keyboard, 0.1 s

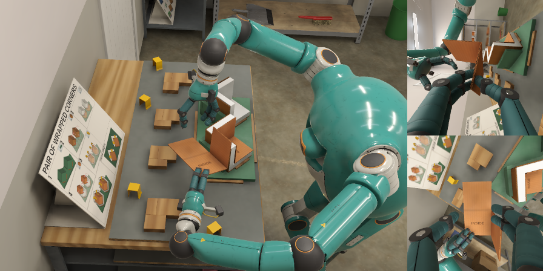R 11 913 956, -18 98 -11, 82 21 53, 58, tips 0 -38 145, 12 37 147, -12 37 147. L 35 1004 828, 21 0 98, 0 100 0, 0, tips 0 6 144, 12 -7 146, -12 -7 146. Base. Camera 1228, 3 71 70, 100 -4 0

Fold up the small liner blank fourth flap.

R> d1 f1 w1 e1 l1 x1 thumb 0 3 0 index 0 -2 0 middle 0 -2 0 L> d1 w1
